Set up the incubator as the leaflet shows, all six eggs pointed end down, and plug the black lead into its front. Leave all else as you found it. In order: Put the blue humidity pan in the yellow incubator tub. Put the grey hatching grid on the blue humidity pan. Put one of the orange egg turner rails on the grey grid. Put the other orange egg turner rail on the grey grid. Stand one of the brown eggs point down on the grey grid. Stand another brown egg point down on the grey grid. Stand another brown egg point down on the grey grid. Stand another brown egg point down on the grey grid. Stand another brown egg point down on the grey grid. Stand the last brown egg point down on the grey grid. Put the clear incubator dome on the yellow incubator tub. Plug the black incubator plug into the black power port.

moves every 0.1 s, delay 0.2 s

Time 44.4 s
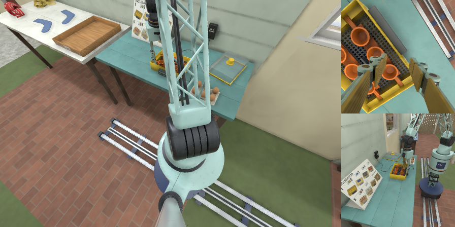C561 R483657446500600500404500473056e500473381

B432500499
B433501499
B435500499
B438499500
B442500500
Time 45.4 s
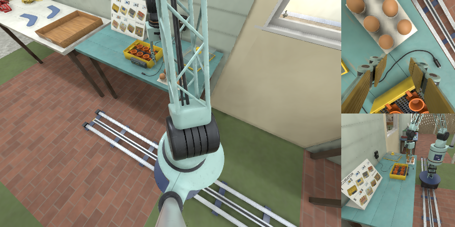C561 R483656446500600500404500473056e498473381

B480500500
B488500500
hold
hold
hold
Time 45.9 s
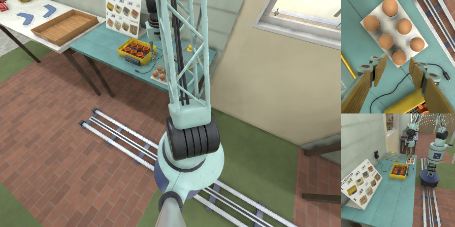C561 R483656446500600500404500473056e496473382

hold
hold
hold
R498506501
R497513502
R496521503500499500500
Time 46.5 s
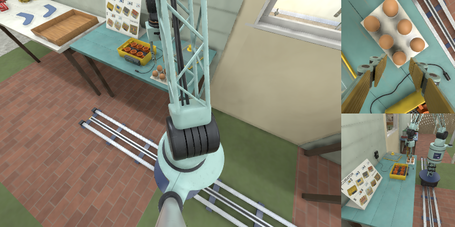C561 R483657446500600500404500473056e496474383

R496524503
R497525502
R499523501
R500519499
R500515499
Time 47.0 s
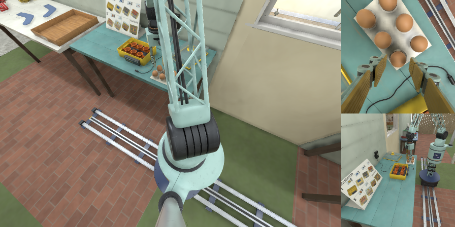C561 R481668447500600500404500472056e493482391

R500509500
hold
hold
R500499500500500500484
hold
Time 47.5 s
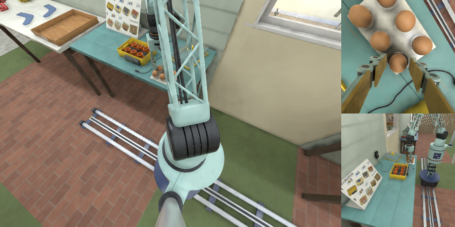C561 R481674447500600500404500472056e493484394

hold
hold
hold
R500500500500500500496
hold
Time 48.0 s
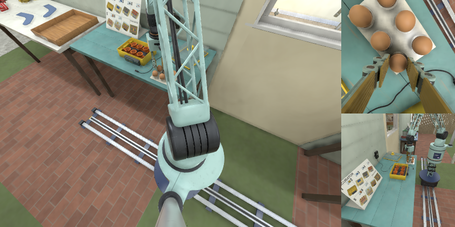C561 R481673447500600500404500472042e493484394

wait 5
R500491500
R499480501
R497465503
R493458508
R486458517
R478465526
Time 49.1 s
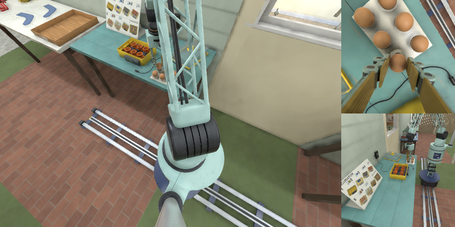C561 R480663448500600501404500472042e494477386

R471478534
R468489538
R466499541
R465502542
R465504542
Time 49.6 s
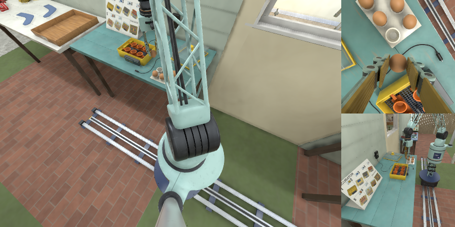C561 R467649464501600498404501472042e487481388

R466504541
R466504541
R466504541
R465505541502501501500
R465506541
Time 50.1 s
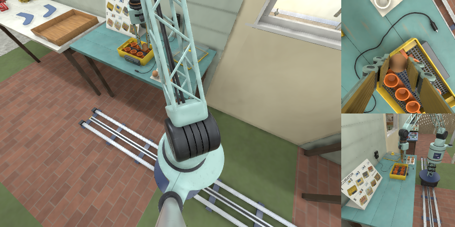C561 R449650486501600498404501472042e477496400

R466506541
R466506541
R466507540503500502500
R468509538
R476510529
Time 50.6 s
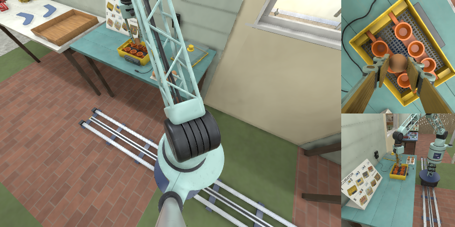C561 R431652507502600498404501473042e467518412

R484509520
R492506510
hold
hold
hold
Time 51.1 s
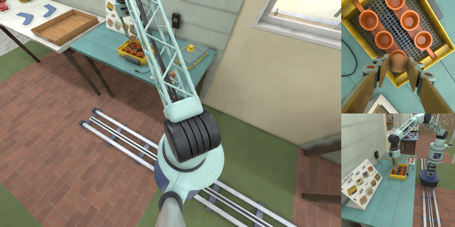C561 R422656518501600499404500473042e463529417

R500507500
R500513500
R500516500
R501515500
R500512500
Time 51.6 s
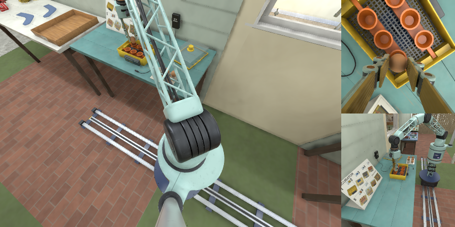C561 R422660518500600500404500473042e463531417

R500511501
R500505500
hold
hold
R500501500500500500511
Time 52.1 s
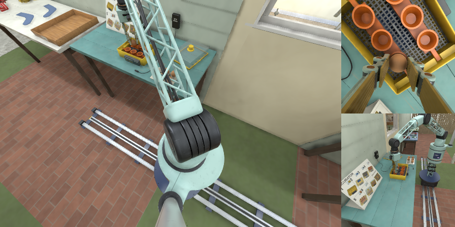C561 R422664518500600500404500473042e462532418

hold
hold
hold
R500498500
R500490500
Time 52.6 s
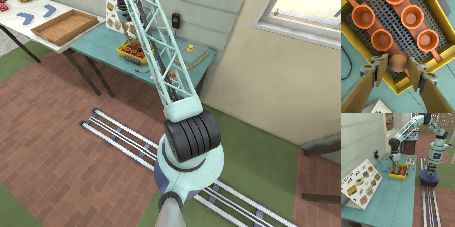C561 R422665518500600500404500473053e462532418

R500480500
R501465498
R502455495
R508453486
R515461476
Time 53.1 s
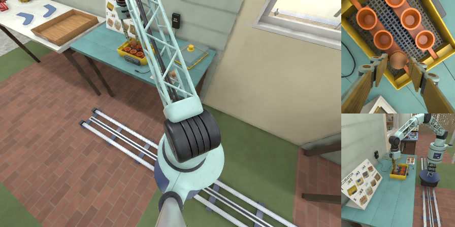C561 R422654518500600501404500473053e464524415

R521475465
R525487457499500499503
R527500454498500499500
R527507455
R527511455
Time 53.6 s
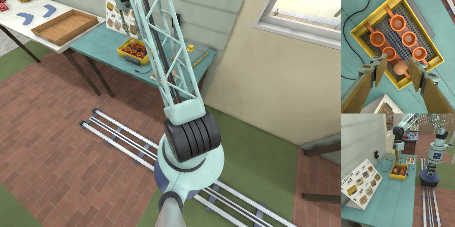C561 R432640501500600502404500473054e471499401

R527511455
R527511455
R527512456
R527512455
R527512455498499499500
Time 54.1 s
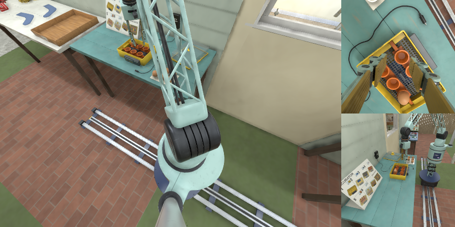C561 R446646478499600502404500473056e478485390

R527512455
R527512455
R527513455
R526513456
R525514457
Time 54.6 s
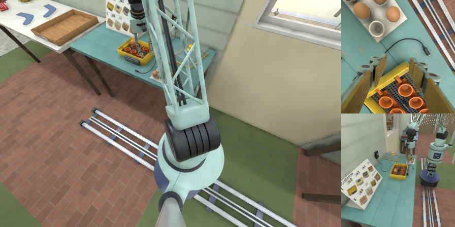C561 R460652453499600502404500472056e485475381

R524514460
R519513469
R512512479
R505507490
hold
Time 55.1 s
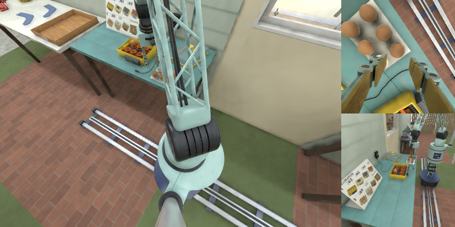C561 R472659434499600502404500472056e489472378

R500500500
hold
R500501500
R500507501
R500515501
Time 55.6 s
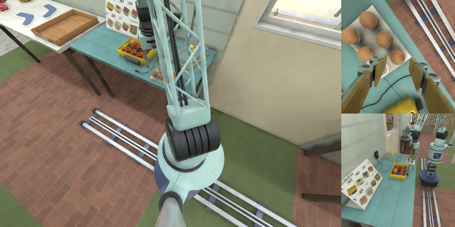C561 R473660432500600500404500472056e489472378

R500522501
R500524500
R501522500
R500517500
R500510499
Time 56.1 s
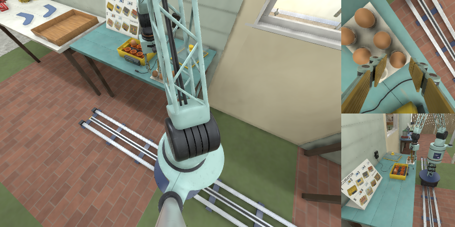C561 R473670432500600499404500472056e487479386

hold
hold
R500499500500500500484
hold
hold
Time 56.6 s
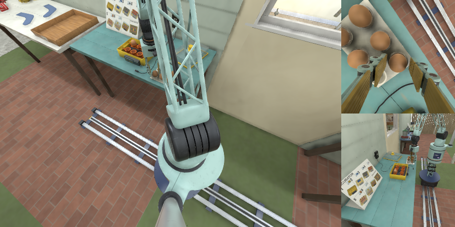C561 R473674432500600500404500472056e486481388

hold
hold
R500500500500500500496
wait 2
R500489500
R500477501
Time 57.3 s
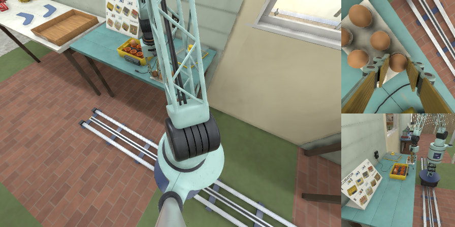C561 R473674432500600500404500472042e486481388

R497461504
R491456510
R480463521
R469478533
R463493541
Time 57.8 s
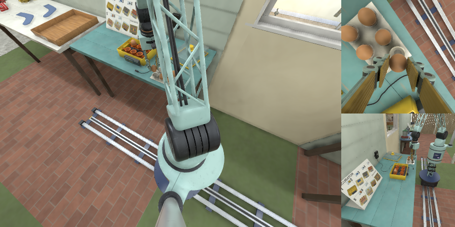C561 R470657435500600501404500472042e487471377

R461498542
R460501544
R460501543
R461501543
R461501543
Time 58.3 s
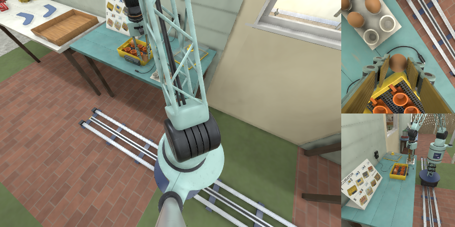C561 R451653456502600498404501472042e477482386

R460502544502501502500
R460502543
R461502543
R461503542
R461504543
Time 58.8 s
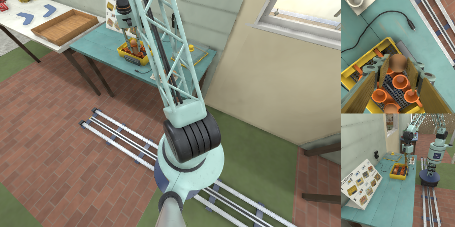C561 R430653479502600497404501473042e466498397

R463506540
R471507532
R480508522
R490505511
hold
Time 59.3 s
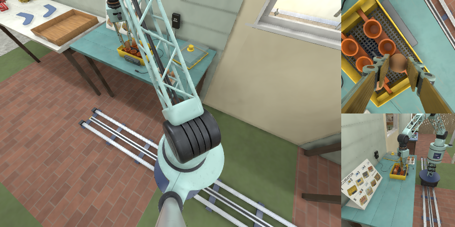C561 R413655498502600497404501473042e457517407

R500500500
hold
R500501500
R500506501
R500512501
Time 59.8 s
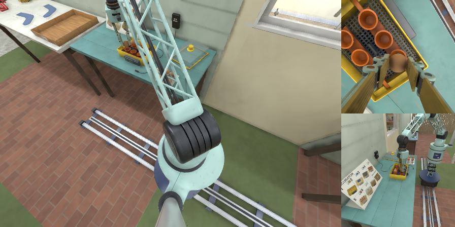C561 R411656500500600500404500473042e457516407

R500516501
R500515500501501500500
R500513500
R500510499
R500506500
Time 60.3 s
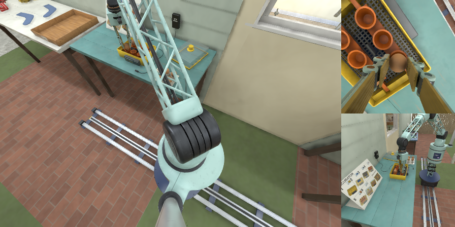C561 R411663500500600500403500474042e456520408

hold
hold
hold
R501501500500500500511
hold
hold
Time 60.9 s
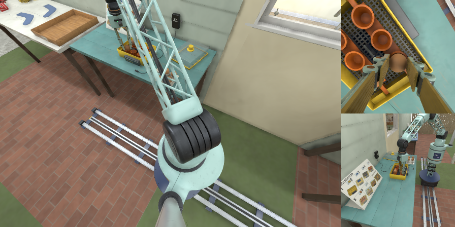C561 R411665500500600500403500474042e455520409

hold
R499498499
R499490500
R500479500
R502464499
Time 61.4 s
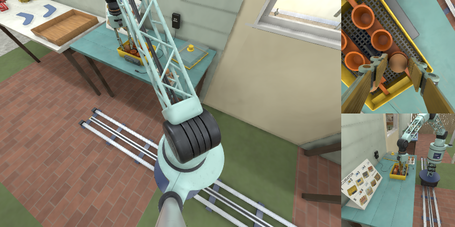C561 R411663500500600500403500474053e456520408

R504455497
R513455490
R525465482
R535483475
R541499471499499500503
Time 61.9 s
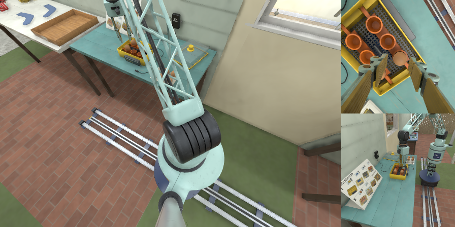C561 R416643496500600501403500474053e461504400

R544509469
R544509469498500499500
R543508468
R544509469
R544508469
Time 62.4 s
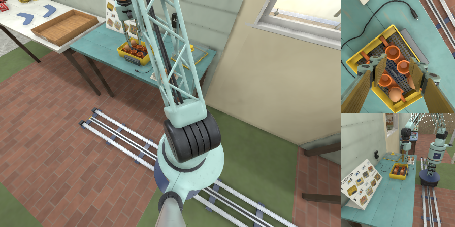C561 R439646480499600501404499473056e474489392

R544508469
R543509468
R544509469
R544510469499499498500
R543510469
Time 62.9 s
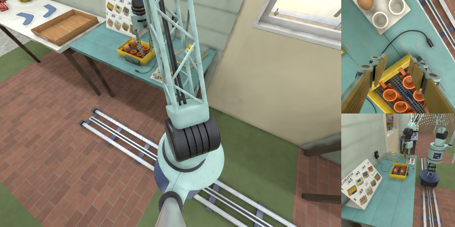C561 R462651463499600501404499473056e486479386

R543510469
R543510470498500499500
R543512470
R540512471
R531511478
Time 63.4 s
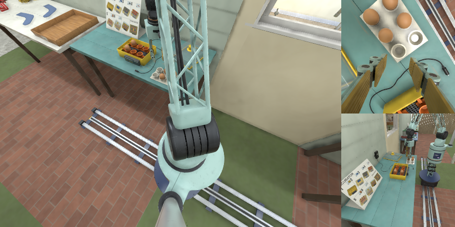C561 R485656446499600501404499472056e499473382

R520510486
R509507494
hold
R500500500
hold
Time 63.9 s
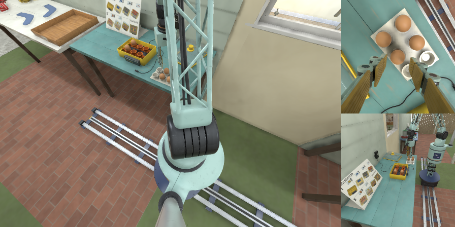C561 R495660439499600500404499473056e504473383

R500501500
R500507501
R500515501
R500522501
R500524500
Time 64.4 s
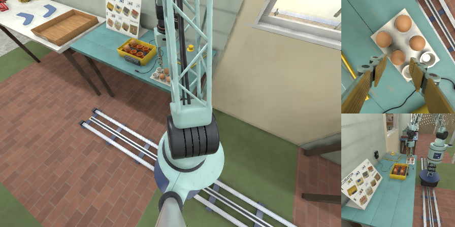C561 R495664440500600500404500472056e503475385

R500522500
R500517500
R500510500
hold
hold
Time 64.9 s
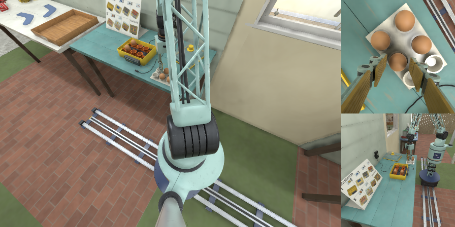C561 R495674440500600499404500473056e502481392

R500499500501499500484
hold
R500500500500500500500
hold
hold
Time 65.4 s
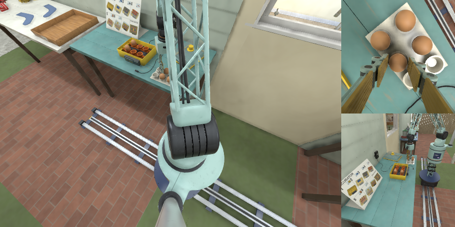C561 R495674440500600500404500472042e502481392

hold
R500491500500500500497
R500480501500500500497
R497465503
R493458508
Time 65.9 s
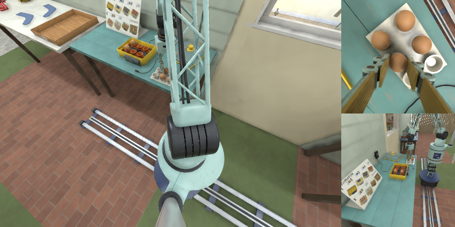C561 R495670440500600500404500472042e502479389

R486458517
R478465526
R471478534
R467488538
R466498541
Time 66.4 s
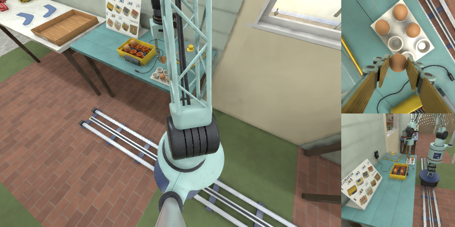C561 R486650450500600500404500472042e499472381

R466503541
R466504541
R465504541
R465504540502501501500
R466504540
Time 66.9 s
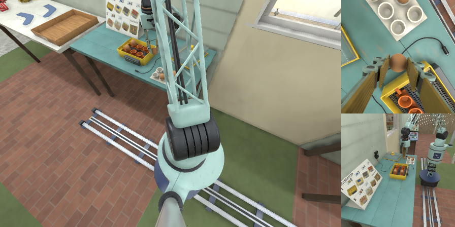C561 R468650472501600498404501472042e489483391

R466504541
R466505541
R465505541
R465506541
R467507540
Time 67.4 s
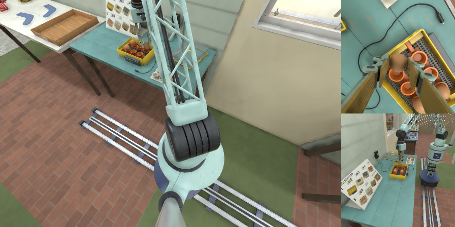C561 R450652493501600498404501473042e479499403

R469509537
R475509529
R483509520
R492506510
hold
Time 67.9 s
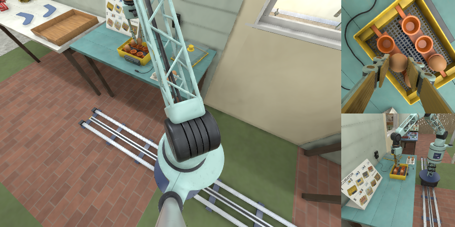C561 R436655510501600498404501473042e471516413

hold
hold
R500506500
R500511500
R500516500
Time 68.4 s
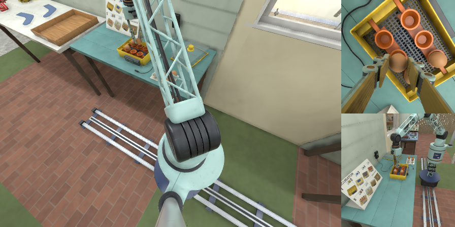C561 R436657511500600500404500473042e471517413

R500515500
R500513500
R500511500
hold
hold
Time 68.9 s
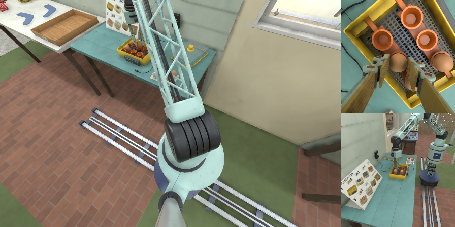C561 R436664511500600500404500473042e470520415

R500501500500500500497
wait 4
R500501500500500500511
hold
hold
hold
